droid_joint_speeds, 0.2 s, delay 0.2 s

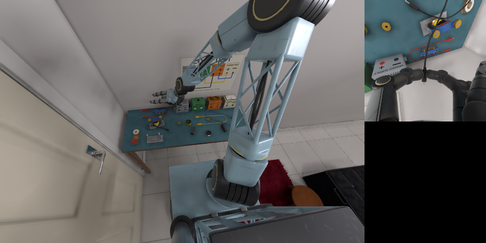R joints 21 28 38 129 -4 3 -66, 642 194 982, 36 35 -87, 10 91 41, 4, tips 0 -16 157, 30 125 156, 0 12 159, -30 116 164. Torso joints 523. Camera 12 195 1667, 55 -9 -83, -15 -99 0

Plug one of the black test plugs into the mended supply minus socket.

[0.30, 0.30, 0.10, -0.08, 0.61, 0.30, -0.99, 1.00, 0.000, 0.000, 0.000, 0.000, 0.000, 0.000, 0.000, 0.000, 0.000, 0.000, 0.000, 0.000, 0.000]
